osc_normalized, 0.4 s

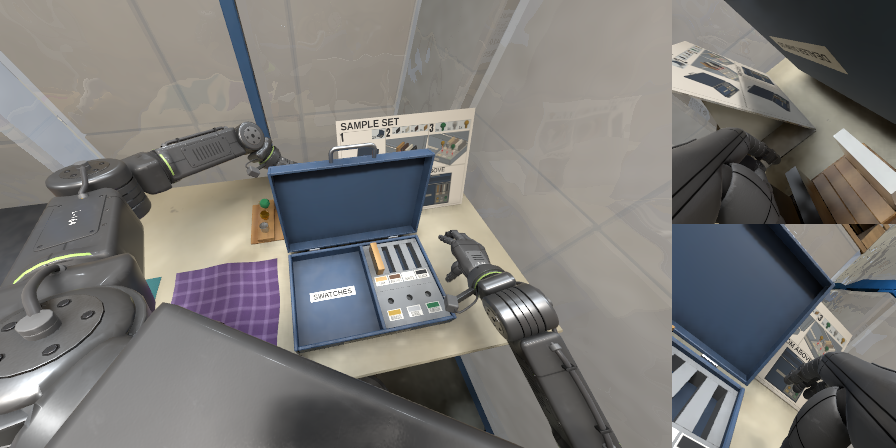R 447 -141 937, 37 11 -92, 87 31 39, 81, tips 13 -10 103, 18 89 104, 3 90 105, -11 90 102, -24 88 86. L 543 296 920, -9 -5 -99, -50 87 0, 60, tips 12 10 103, 13 -88 104, 5 -37 62, -8 -33 55, -18 -33 50. Base. Head 19 53. Camera 123 25 1413, 56 19 -80, 33 -95 0

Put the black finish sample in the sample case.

[0.000, 0.000, 0.000, 0.000, 0.000, 0.000, -1.00, 0.000, 0.000, 0.000, 0.000, 0.000, 0.000, 0.000, 0.000, 0.000, 0.000, 0.000, 0.000, 0.000, 0.000, 0.000, 0.009, -0.014, -0.025, -0.004, 0.010, -0.006, -0.50, 0.000, 0.000, 0.000, 0.000, 0.000, 0.000, 0.000, 0.000, 0.000, 0.000, 0.000, 0.000, 0.000, 0.000, 0.000, 0.000, 0.000, 0.000, 0.000, 0.000]
